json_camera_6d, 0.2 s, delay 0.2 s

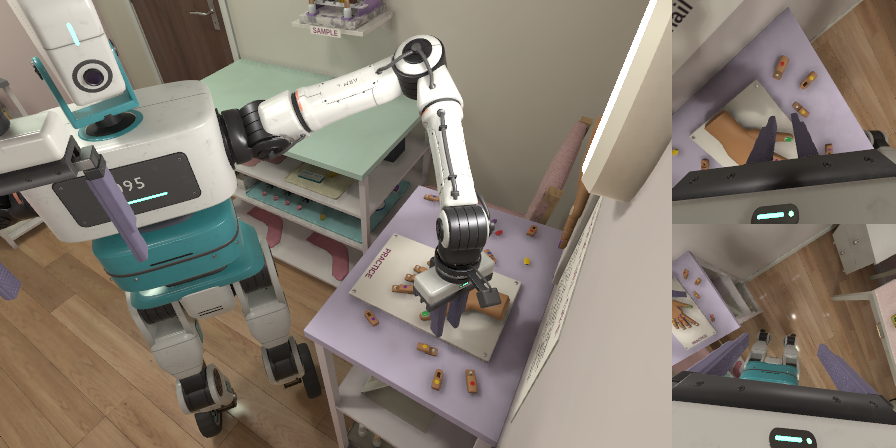R -293 47 447, 9 72 69, -94 28 -18, 128. L 207 190 756, 9 71 69, -89 38 -27, 28. Base. Camera 739, -9 -72 -69
{"right": {"position": [-0.293, 0.047, 0.447], "rotation": [0.325, 0.632, -0.704, -0.942, 0.283, -0.180], "gripper": 0.128}, "left": {"position": [0.207, 0.190, 0.756], "rotation": [0.455, 0.590, -0.666, -0.886, 0.376, -0.272], "gripper": 0.028}, "base": [0.000, 0.000, 0.000]}

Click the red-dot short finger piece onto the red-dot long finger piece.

{"right": {"position": [-0.293, 0.048, 0.447], "rotation": [0.324, 0.633, -0.703, -0.942, 0.283, -0.180], "gripper": 0.128}, "left": {"position": [0.241, 0.251, 0.716], "rotation": [-0.059, 0.693, -0.719, -0.994, 0.024, 0.105], "gripper": 0.028}, "base": [0.000, 0.000, 0.000]}
